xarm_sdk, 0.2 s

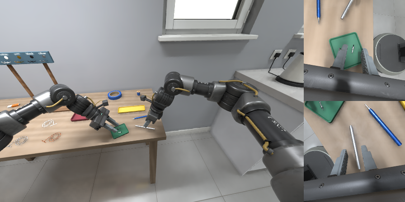R 573 -48 50, 15 40 -91, 93 -36 0, 32. L 564 123 49, -8 -64 -77, -99 13 -1, 31. Camera 137 -13 516, 80 -12 -58, -15 -99 0
right.set_servo_cartesian([573.1, -47.9, 50.5, -180.0, -25.0, 68.9])
right.set_gripper_position(244)
left.set_servo_cartesian([563.7, 123.0, 49.3, -179.6, -40.0, -98.0])
left.set_gripper_position(241)

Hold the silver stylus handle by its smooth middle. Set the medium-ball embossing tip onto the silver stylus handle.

right.set_servo_cartesian([572.5, -48.4, 49.7, -180.0, -25.1, 68.9])
left.set_servo_cartesian([563.9, 122.0, 49.7, -179.9, -39.9, -97.7])
